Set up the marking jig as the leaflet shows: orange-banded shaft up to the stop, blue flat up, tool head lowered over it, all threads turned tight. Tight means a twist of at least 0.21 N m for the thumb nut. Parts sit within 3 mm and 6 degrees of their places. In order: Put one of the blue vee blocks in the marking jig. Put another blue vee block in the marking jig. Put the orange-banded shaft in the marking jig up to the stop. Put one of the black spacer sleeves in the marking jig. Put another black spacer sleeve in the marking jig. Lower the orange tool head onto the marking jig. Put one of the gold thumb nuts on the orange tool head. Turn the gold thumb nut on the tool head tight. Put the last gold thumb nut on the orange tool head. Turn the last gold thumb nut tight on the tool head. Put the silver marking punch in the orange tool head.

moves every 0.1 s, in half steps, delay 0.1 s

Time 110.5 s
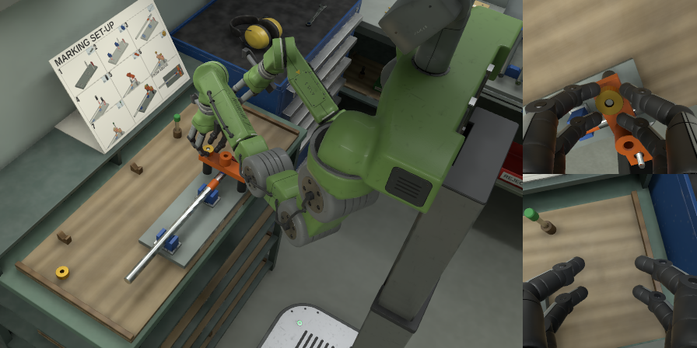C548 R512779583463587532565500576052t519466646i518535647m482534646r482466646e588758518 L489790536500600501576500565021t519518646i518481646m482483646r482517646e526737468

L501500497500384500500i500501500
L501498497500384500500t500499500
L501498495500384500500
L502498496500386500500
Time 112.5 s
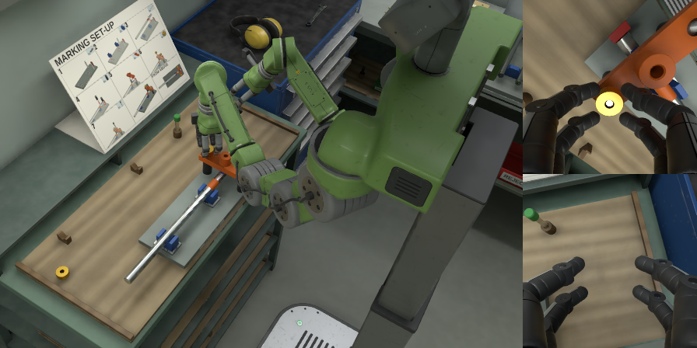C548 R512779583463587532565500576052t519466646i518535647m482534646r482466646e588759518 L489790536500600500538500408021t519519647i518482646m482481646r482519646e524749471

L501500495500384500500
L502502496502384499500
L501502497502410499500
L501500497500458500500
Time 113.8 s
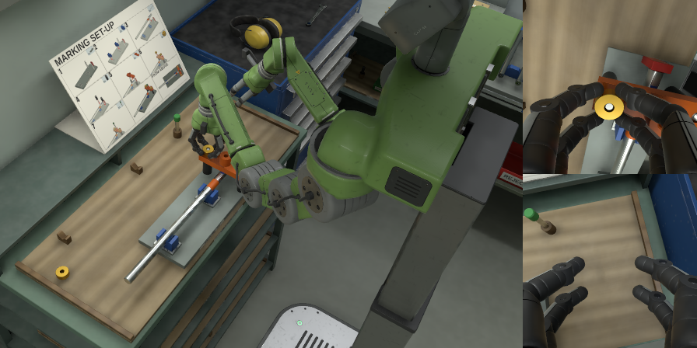C548 R512779583463587532565500576052t519466646i518535647m482534646r482466646e588759518 L489792536500600500592500461010t519512647i518486647m482487647r482513647e525750470

L501500497502608499500t500493497i500511496m500510496r500489495
L501500497500608500500t500486493i500520490m500521490r500480489
L501498497501606502500t500483491i500525486m500526486r500473485
L502496496501606502500i500523487m500523487r500477487
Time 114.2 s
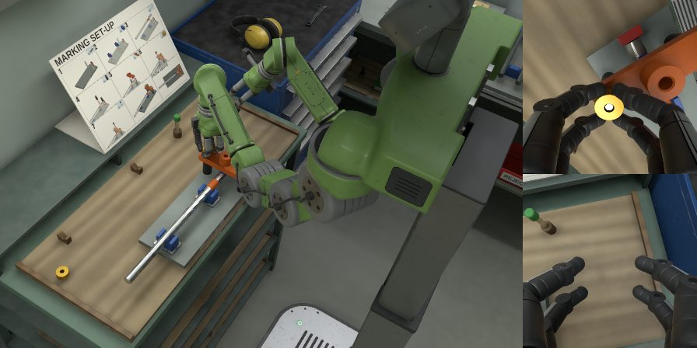C548 R512779583463587532565500576052t519466646i518535647m482534646r482466646e588759518 L489793536500600500536500407003t519508646i518489646m482490646r482510646e525749470

L502496496500606500500i500522489m500522489
L503496498500606500500
L502494496500606500500
L502494496500608500500
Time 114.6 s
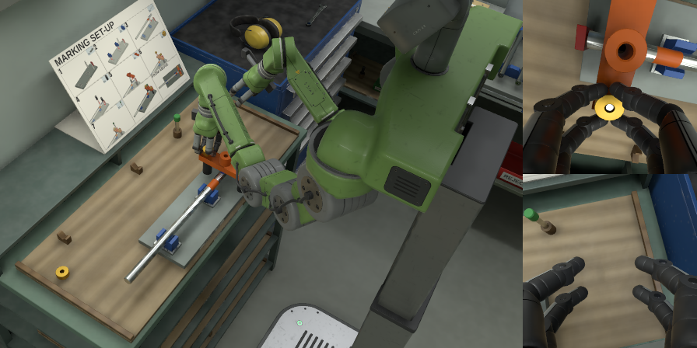C548 R512779584463587532565500576052t519466646i518535647m482534646r482466646e588759518 L488793536500600500467500406001t520507645i518490645m482491645r482508645e525749470

L502496496500606500500
L502496496501608502500
L502494496503608501500
L502494496500608500500
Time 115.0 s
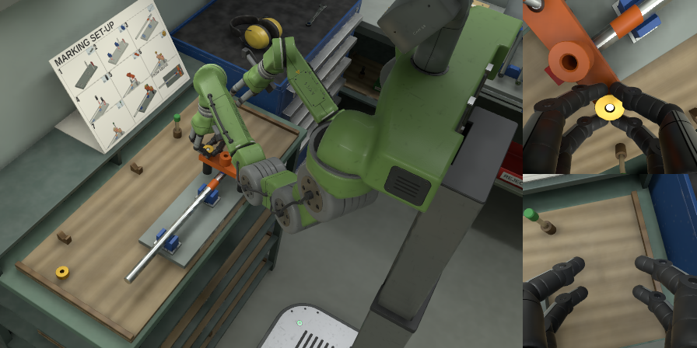C548 R512779584463587532565500576052t519466646i518535647m482534646r482466646e588759518 L488793536500600500405500469001t520507645i518490645m482492645r482509645e525747470

L502494496500606500500
L501494495501606502500
L501494495501608502500
L500494496501606502500
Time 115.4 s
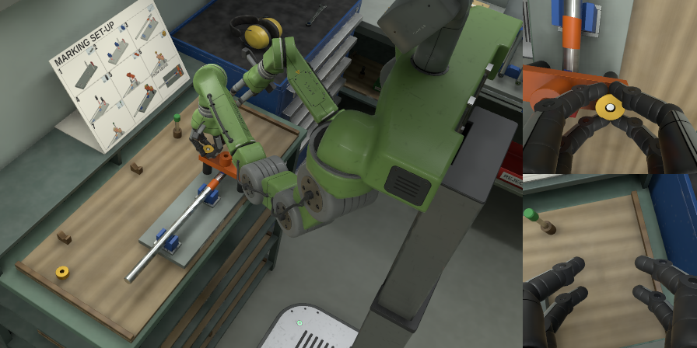C548 R512779584463587532565500576052t519466646i518535647m482534646r482466646e588759518 L489793536500600500412500548000t521506644i518490645m482494645r482508645e525746469

L498494497503604501500
L498494497502578499500
L499494498500550500500t496491496i500524488m500514491r500477489
L499494498501540502500
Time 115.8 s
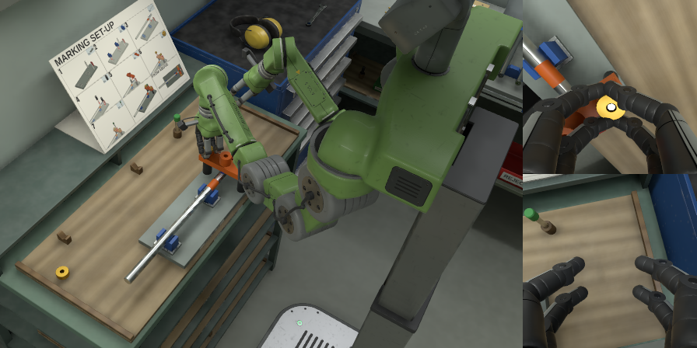C548 R512779583463587532565500576052t519466646i518535647m482534646r482466646e588758518 L489793536501600500465500594000t522499641i518489645m482500643r482508645e525744469

L499494498501538502500
L501498497500484500500t497496498i500526487m500514491r500474487
hold
hold
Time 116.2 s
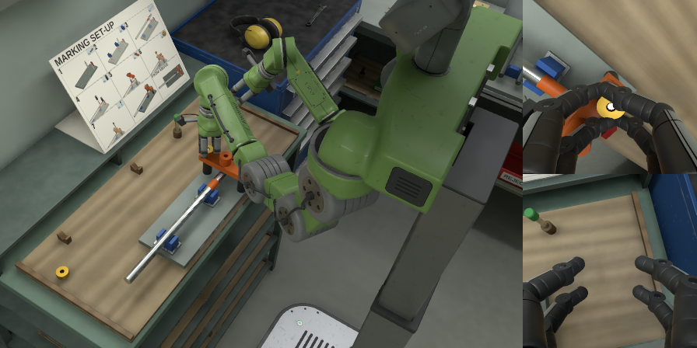C548 R512779583463587532565500576052t519466646i518535647m482534646r482466646e588758518 L489793536500600500477500597000t522496640i518489646m482500642r482510646e526744469

Lt497494498i500527486m500516491r500473486
hold
L501500497501512497500
L501500497501530497500t497494497i500528485m500517490r500473485
L501500497500552500500i500529485r500472485
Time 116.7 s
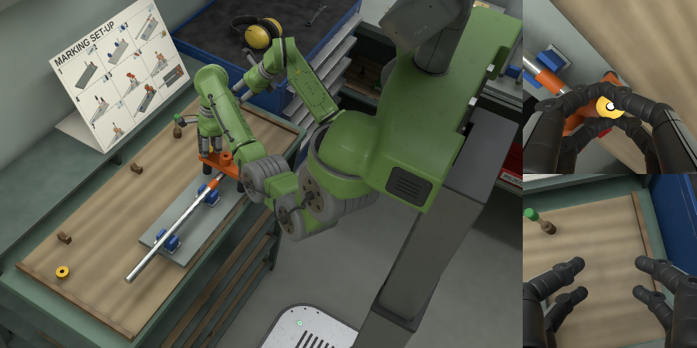C548 R512779583463587532565500576052t519466646i518535647m482534646r482466646e588758518 L489793536500600500475500597000t522496641i518488647m482500643r482509647e525743469

L501500497500572500500t496495497
L502498499502586499500r500471484
L501498502502594499500m500515491
L503498505502576499500t497497498i500531484
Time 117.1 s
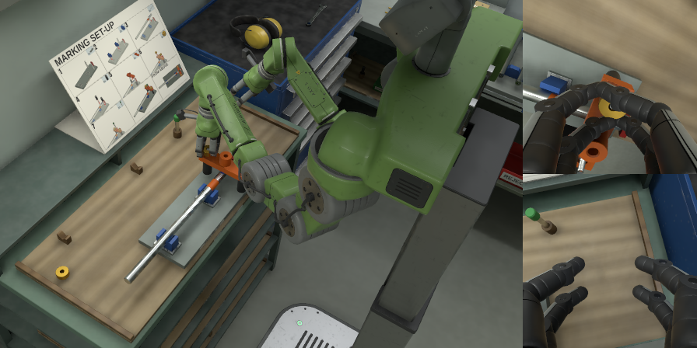C548 R512779583463587532565500576052t519466646i518535647m482534646r482466646e588758518 L489793535500600500524500597000t521493640i518487648m482502642r482509647e526742468

L505500509502540499500
hold
hold
hold
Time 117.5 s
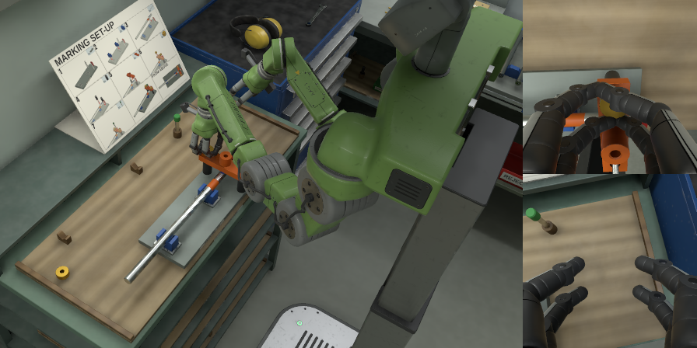C548 R512779583463587532565500576052t519466646i518535647m482534646r482466646e588758518 L488793535501600500555499583000t521492639i518486648m482501643r482509647e525741468

L503500501500500500500
hold
Lr500470483
hold
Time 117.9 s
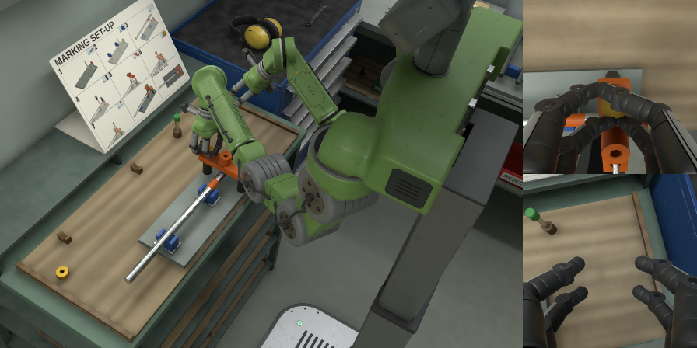C548 R512779583463587532565500576052t519466646i518535647m482534646r482466646e588759518 L488793535500600500555499583000t521493639i518487648m482501642r482510648e526741468

L505500504t499498499i500530485m500514491r500472484
L506500506t499507503i500519491m500504497r500483491
L509500508t499520506i500502497m500488502r500500497
L508498507499500498500t498526507i500494499m500480504r500509499
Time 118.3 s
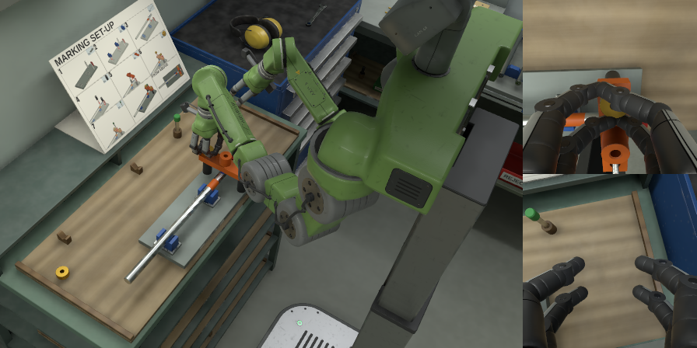C548 R512779583463587532565500576052t519466646i518535647m482534646r482466646e588758518 L488793535500600500555500583000t522493640i518487648m482501642r482510648e526741468

L508496507499482498500t498529508i500494500m500480504r500511499
L509494508500442500500t498532509m500484504r500510500
L511496507500410500500t498532508m500494501r500507499
L512498505499398498500t497529507i500499500m500499500
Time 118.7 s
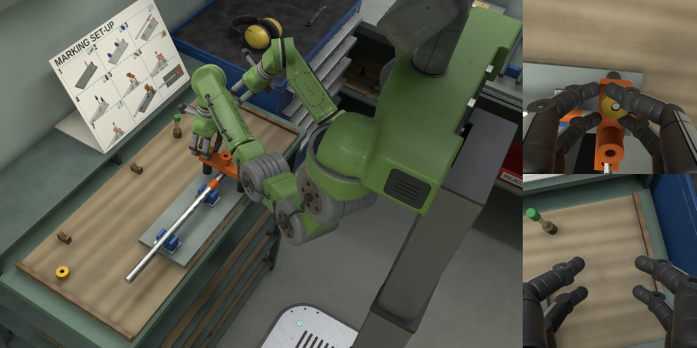C548 R511779583463587532565500576052t519466646i518535647m482534646r482466646e588759518 L488792535500600500545500590003t521502640i518482647m482484646r482517647e525741468

L504496500499394498500t498501501m500501500r500499500
L501498497500394500500t499490499i500500499m500502500r500497500
L501500495500394500500t500487499
L506504494499396498500t500492499
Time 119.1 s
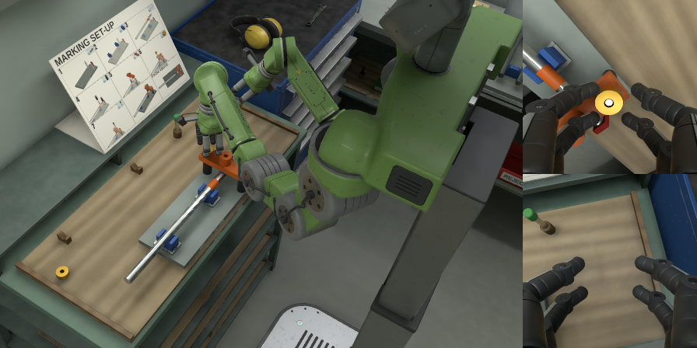C548 R512779584463587532565500576052t519466646i518535647m482534646r482466646e588758518 L489791536500600500460500592030t518527648i518481647m482482646r482521646e525743469

L505502497500396500500m500497501
L503500498498394501500m500497501
L502498499498396501500
L502502499500396500500i500498501
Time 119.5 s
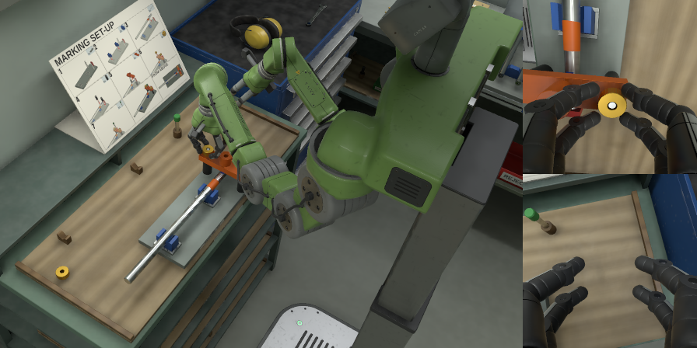C548 R512779583463587532565500576052t519466646i518535647m482534646r482466646e588759518 L489792536501600500406501535020t518519647i518483646m482482647r482519646e525746470

L503506498500412500500
L505504497500452500500i500493503
L504500495500486500500i500493503
Li500494502
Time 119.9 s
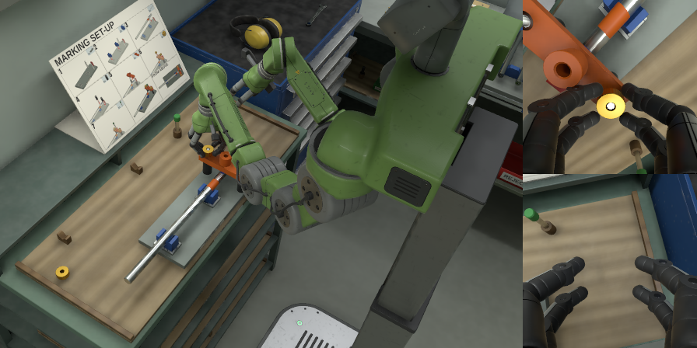C548 R512779583463587532565500576052t519466646i518535647m482534646r482466646e588759518 L489792536500600500403500476019t518519647i518484646m482481647r482519646e525747470

hold
Lt500495500i500504500m500505500r500497501
L501502495500504500500i500506500m500506500r500496501
L501502495500506500500t500495500i500507499r500496500
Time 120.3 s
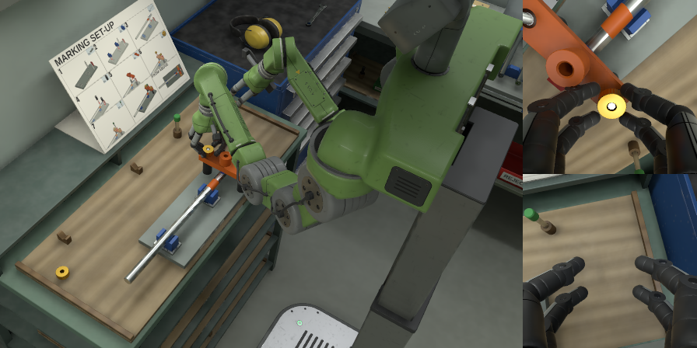C548 R512779584463587532565500576052t519466646i518535647m482534646r482466646e588759518 L489792536501600500403501475018t518517647i518483647m482483647r482518647e525747470

L500502496500506500500t500500499i500507500m500506500r500494500
L500502496502520499500t500501500i500506500m500506500r500499500
L501500497502558499500i500506500m500501500
L501500497501588502500t500498500i500505498m500505498r500495498
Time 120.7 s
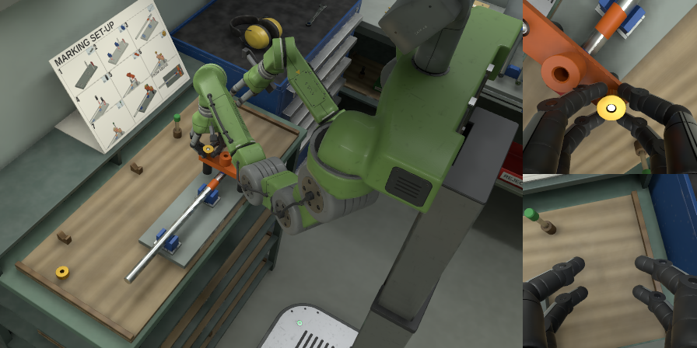C548 R512779583463587532565500576052t519466646i518535647m482534646r482466646e588759518 L489793536501600500401501489009t518515646i518490648m482488647r482516647e525747470

L500500496501600502500t500490496i500514492m500513493r500484493
L500498496503600501500t500484493i500523487m500522489r500475489
L501496497502600499500t500483492i500526485m500523487r500473487
L499494498501600502500m500521488
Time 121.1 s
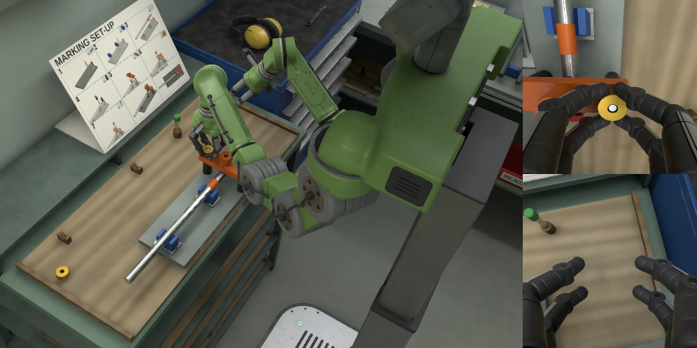C548 R512779584463587532565500576052t519466646i518535647m482534646r482466646e588759518 L489793536501600500419501559000t520509644i518493646m482495644r482511645e525746469

L499494498503602501500
L499492498503602501500m500516490
L497492499503602501500
L499494503503592501500t497496498i500529485m500514491r500475487
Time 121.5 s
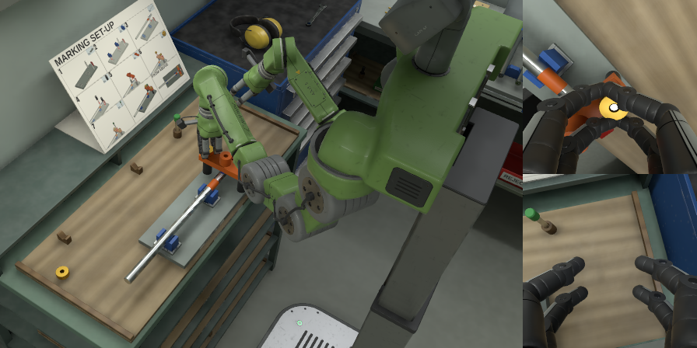C548 R512779583463587532565500576052t519466646i518535647m482534646r482466646e588758518 L489793535501600500481501598000t522498640i518491646m482503642r482511646e525744469

L499494503503568501500
L501496506500546500500
L501498506500536500500t497498500i500531484r500473486
L503498505500536500500m500513492
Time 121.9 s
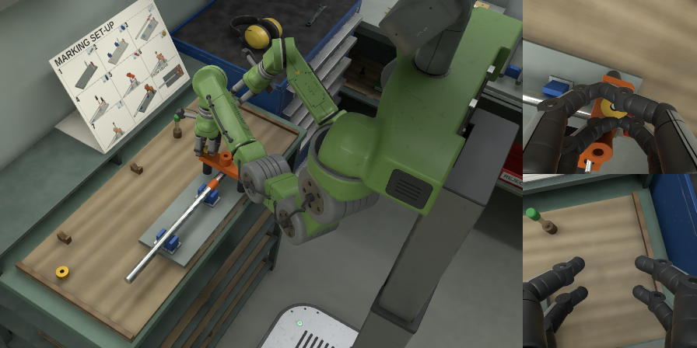C548 R512779583463587532565500576052t519466646i518535647m482534646r482466646e588758518 L489793535501600500523500597000t521496639i518489647m482504641r482511646e525742468

L503498505500536500500m500513492
L504498507502548499500t497499500i500534482m500514492r500470485
L504498507502574499500
L507498508502594499500m500515491
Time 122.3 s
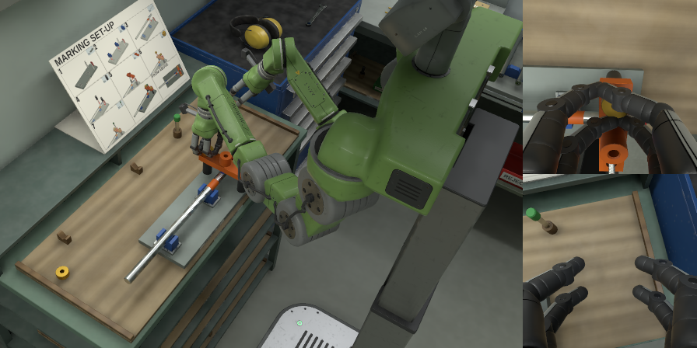C548 R512779583463587532565500576052t519466646i518535647m482534646r482466646e588758518 L488792534500600500556500583000t521494639i518488648m482504642r482511647e525741468

L509502508500602500500
L509502508500602500500t497499500m500515491r500470484
L513502506501604497500m500516490
L512504505499588498500
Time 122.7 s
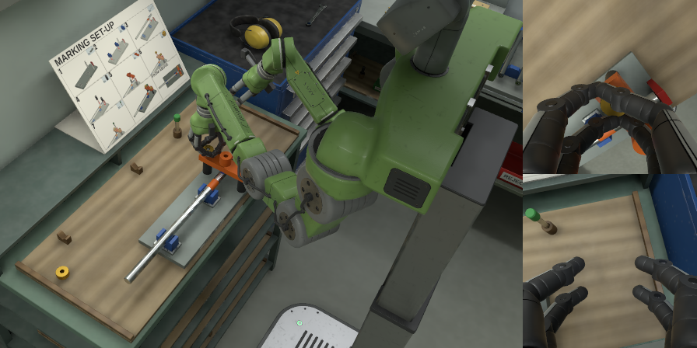C548 R511779583463587532565500576052t519466646i518535647m482534646r482466646e588758518 L487792535500600500597500523000t521492639i518487649m482506642r482513648e525738468

L514502504499550498500t497500500r500466482
hold
hold
hold
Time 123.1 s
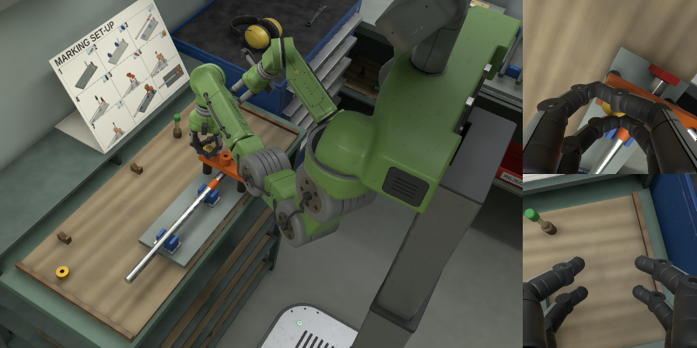C548 R511779583463587532565500576052t519466646i518535647m482534646r482466646e588759518 L487792536500600500600500493000t520492639i518486649m482505642r482513648e525736468

L506496499500500500500
hold
Lr500469484
Li500535481
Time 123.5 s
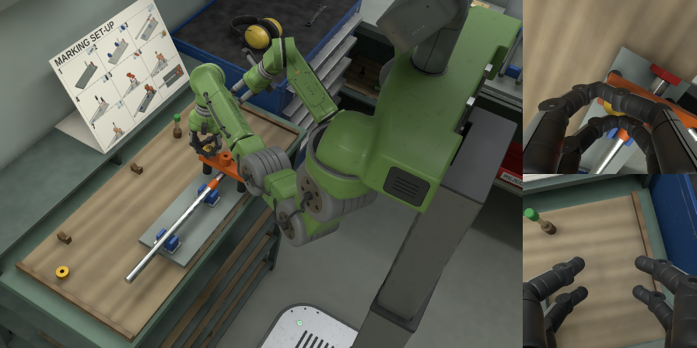C548 R512779583463587532565500576052t519466646i518535647m482534646r482466646e588759518 L486792536499600500600501493000t520494639i518488649m482504643r482511648e525736468

L502498496500500500500
Lr500468483
Li500533481r500468482
Lr500468482
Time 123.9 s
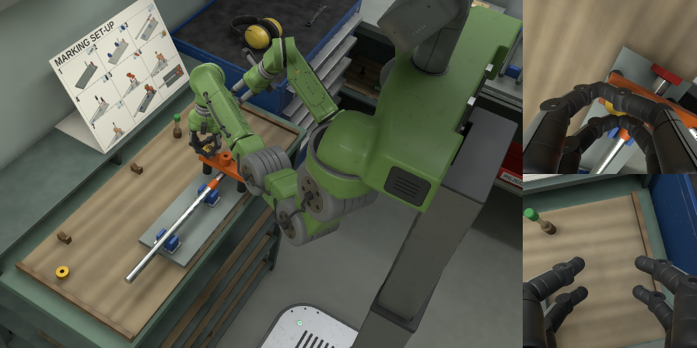C548 R512779584463587532565500576052t519466646i518535647m482534646r482466646e588759518 L486792536499600500600501493000t520495640i518489649m482504642r482512649e525736468

L501498497500500500500t498497497m500515489r500469482
Lt498498497i500532481m500514489
L502498496i500531482r500470482
Lt498497497i500530483m500514490r500471483
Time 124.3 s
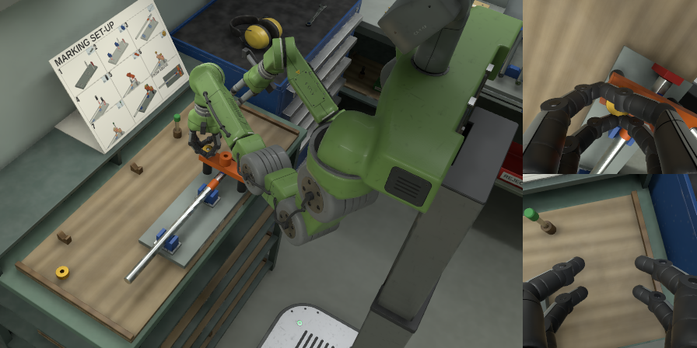C548 R512779583463587532565500576052t519466646i518535647m482534646r482466646e588759518 L485792536499600499600501493000t520497640i518490649m482503642r482512648e525736469

Lt498498497i500529483m500514490
Lt499498498i500527484m500513491r500473485
Lt499505501i500517490m500503496r500483490
Lt499517505i500498498m500486502r500501497
Lt498524506i500486501m500475504r500512500
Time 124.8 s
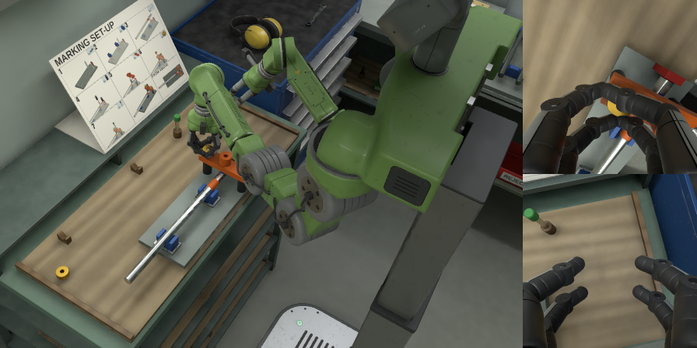C548 R512779584463587532565500576052t519466646i518535647m482534646r482466646e588759518 L485792535499600499600501493000t520498639i518492648m482502641r482511647e525736469

Lt498527507i500486501m500476505r500513501
Lt498528508i500489501m500485503
Lt499528509i500496500
Lt498528510m500500501r500503500
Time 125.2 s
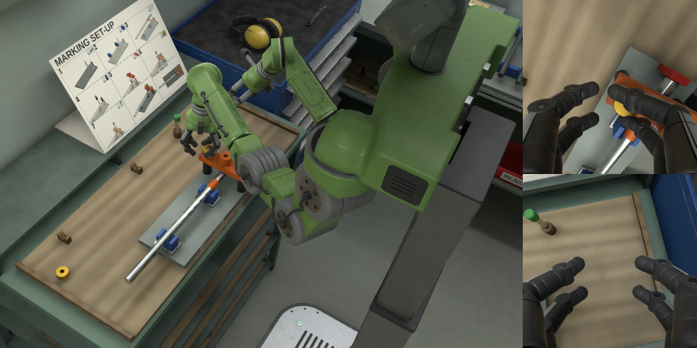C548 R511780584463587532565500576052t519466646i518535647m482534646r482466646e588759518 L483792536498600500600502493010t520506639i518479648m482479645r482520647e524736469

Lt498515507i500506498m500501500r500496499
Lt498508504i500513495m500508497r500488496
Lt498503502i500518493m500514495r500483493
Lt498507504i500510496m500510497r500488496
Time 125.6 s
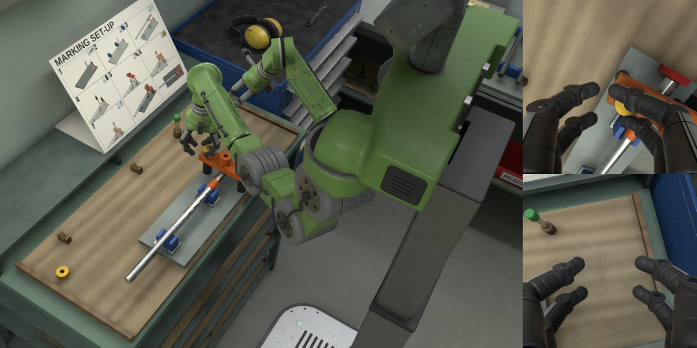C548 R511779584463587532565500576052t519466646i518535647m482534646r482466646e588759518 L484792536498600500600502493005t520504639i518483646m482480645r482518646e525736468

Lt498512506i500501500m500503500r500495498
Lt498514507i500498501m500497502r500499500
Lt498515508i500498501m500495503r500501500
L514494496t499515508i500498501
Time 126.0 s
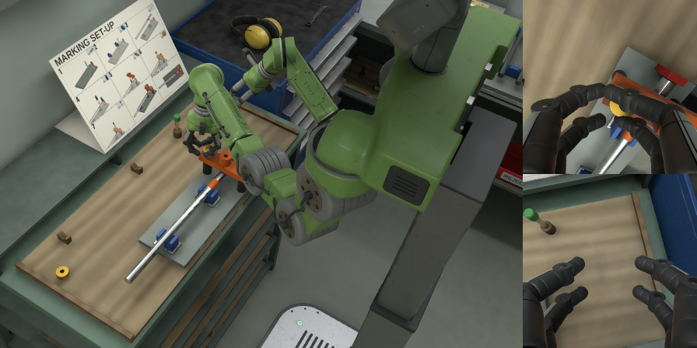C548 R512779584463587532565500576052t519466646i518535647m482534646r482466646e588759518 L485792536498600500600502493000t520500638i518489644m482489643r482513645e525736468

L524494498500500496500t499516508i500497501m500497502r500501500
L533492497501502495500t499518507i500495501m500496501r500504500
L531484498t499520508i500494501m500496501r500506501
L529478497500500496500t499524509r500508502
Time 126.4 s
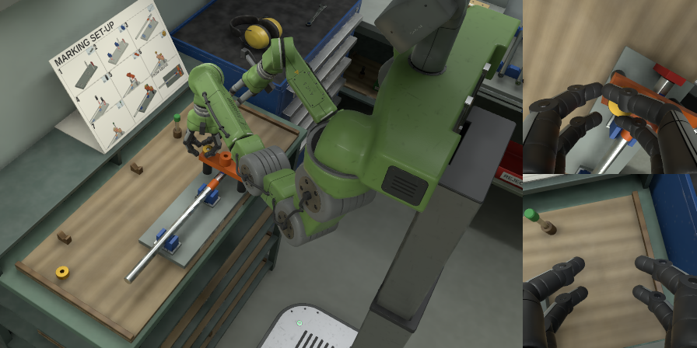C548 R511780584463587532565500576052t519466646i518535647m482534646r482466646e588759518 L485792536499600500600501492000t520498638i518485646m482484646r482513645e525736468

L529474497t499528510r500508502
L518484494t498524506r500506501
Lt499504500r500501500
L493500500t499496499
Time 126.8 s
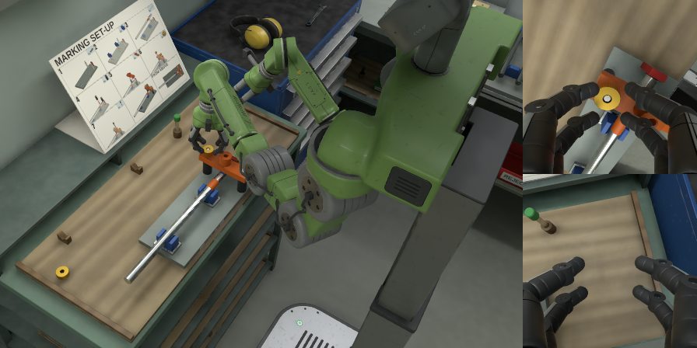C548 R513779583463587532565500576052t519466646i518535647m482534646r482466646e588759517 L490788535500600500600500492028t519525648i518481646m482481646r482521647e526735468

Lt500493498
Lt500496499
hold
Lt500499500
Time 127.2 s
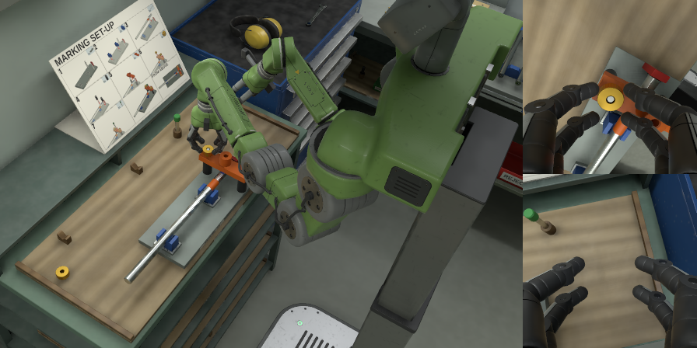C548 R512779584463587532565500576052t519466646i518535647m482534646r482466646e588758518 L488788536501600500600499492025t519521647i518481646m482481646r482521647e525735469

L509496495
L509496495
hold
hold
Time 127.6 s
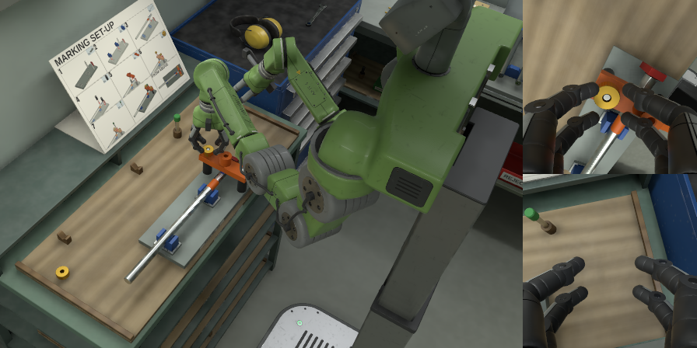C548 R512779583463587532565500576052t519466646i518535647m482534646r482466646e588759518 L489788535501600500600499492024t519520646i518481646m482481646r482521647e526735468

hold
hold
L500500500501454502500r500499499
L498502501501408502500t500496499i500506498m500505499r500493498
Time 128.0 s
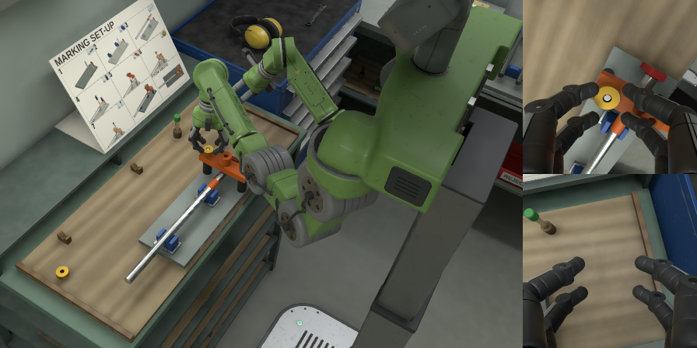C548 R512779584463587532565500576052t519466646i518535647m482534646r482466646e588759518 L489788535501600500600499492023t519520646i518481646m482481646r482521647e526735468

L498504501500392500500t500499500i500501500m500501500r500498500
L499508498500392500500t500496499i500506498m500506498r500494498
L501510497500398500500t500501501i500498501m500499501r500502501
L501512497500408500500m500498501
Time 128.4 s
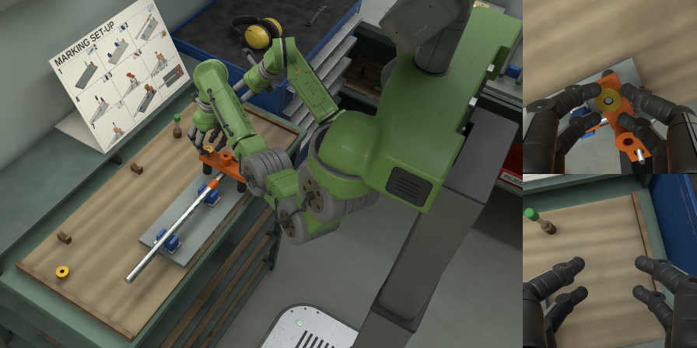C548 R512779583463587532565500576052t519466646i518535647m482534646r482466646e588759518 L489789536500600500578500563019t519518646i518483646m482483646r482517646e525738469

L501512497500432500500
L502508496501458502500
L502502496501480502500
L501500497
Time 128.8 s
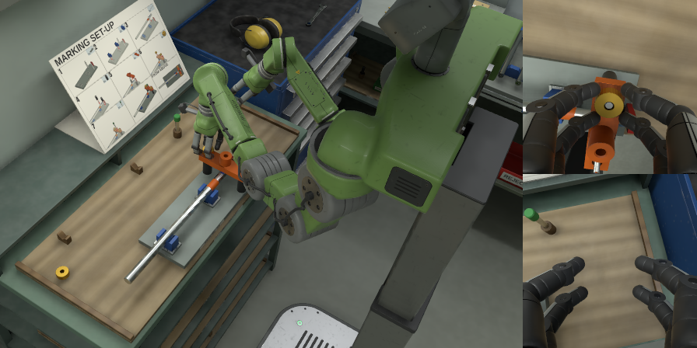C548 R512779583463587532565500576052t519466646i518535647m482534646r482466646e588759518 L489792536500600500535500594021t519519647i518482646m482482647r482519647e526741469

hold
hold
hold
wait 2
L496500498
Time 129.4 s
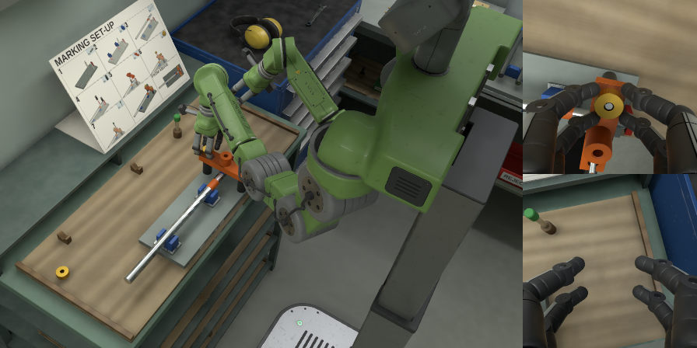C548 R512779583463587532565500576052t519466646i518535647m482534646r482466646e588759518 L489792536500600500533500594021t519519647i518482646m482482647r482519647e526742469

hold
hold
hold
Lt500497500i500503500m500503500r500497500
Lt500495500i500505500m500505500r500495500
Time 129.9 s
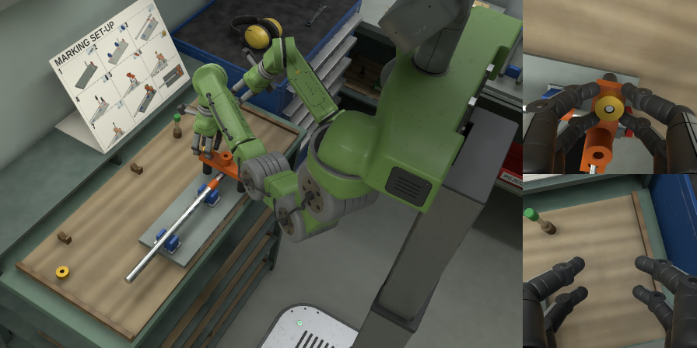C548 R512779583463587532565500576052t519466646i518535647m482534646r482466646e588759518 L488793536500600500533500594021t519519647i518482646m482482647r482519647e525741469

L501498497500502500500t500495500m500505500r500495500
Lt500495500i500505500m500502500r500495500
Lt500495500i500505500m500500499r500499500
L501498497500502500500t500495500i500505500
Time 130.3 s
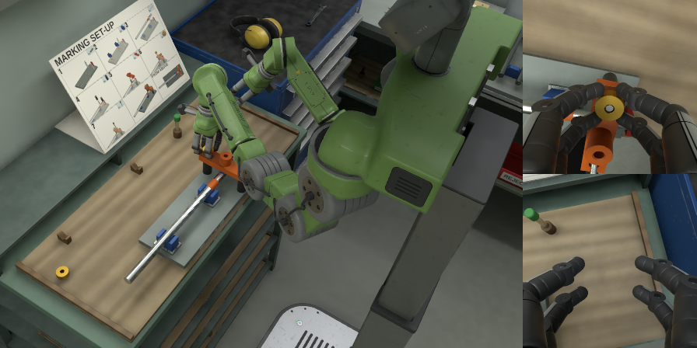C548 R512779583463587532565500576052t519466646i518535647m482534646r482466646e588759518 L488792536500600500534500594009t519513647i518487647m482484647r482515647e525741469

L501500497500508500500t500495500i500505500
L501500497502514499500t500494500i500501500r500500499
L501498497502518499500t500497499i500505498m500504499r500494498
L501498497500524500500t500491494i500516492m500515494r500483493
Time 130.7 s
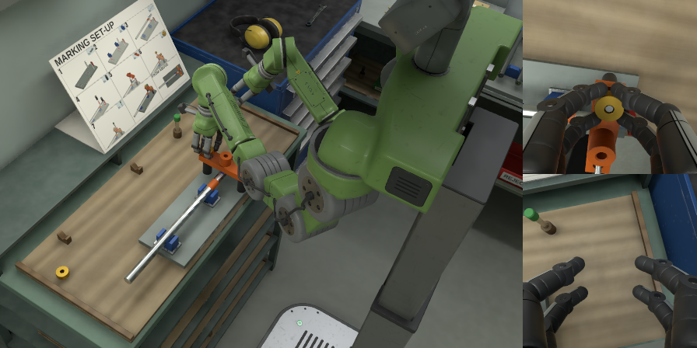C548 R512779583463587532565500576052t519466646i518535647m482534646r482466646e588759518 L488793536500600500541499591002t519507647i518490647m482484646r482516647e525741469

L502498496500528500500t500487492i500522489m500521491r500477490
L502498496500528500500i500519490
L501496497501526502500
L501496497501528502500t499491495i500518490m500519491r500477489
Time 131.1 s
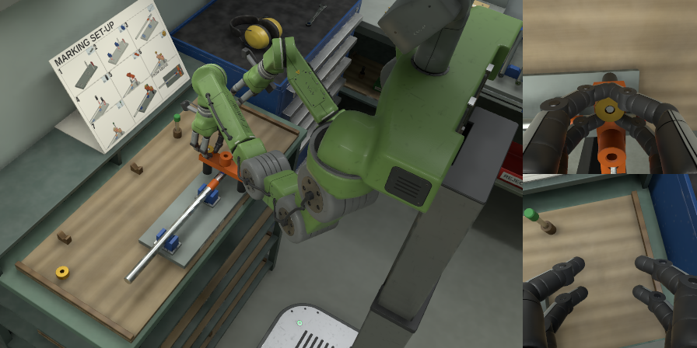C548 R512779584463587532565500576052t519466646i518535647m482534646r482466646e588759518 L488793536500600500558500581000t520501643i518495645m482488645r482513646e525741469

L501496497500528500500t499490494i500521488m500522489r500474487
L501496497500528500500t498489494i500525486m500523488r500472485
L500496500500528500500t498490494i500525485m500522488
L500496500500528500500
